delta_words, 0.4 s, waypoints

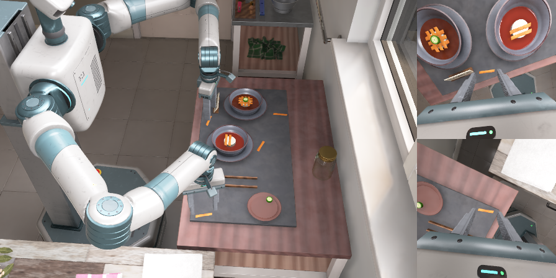R -29 1186 776, 0 100 -1, -98 0 -20, 64. L -7 1187 1226, 0 100 0, -29 0 -96, 63. Base. Camera 1255, -1 74 67, 100 1 0

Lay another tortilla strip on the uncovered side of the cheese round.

R right 0 L left 1 down 46 tipaway 0 B500500500
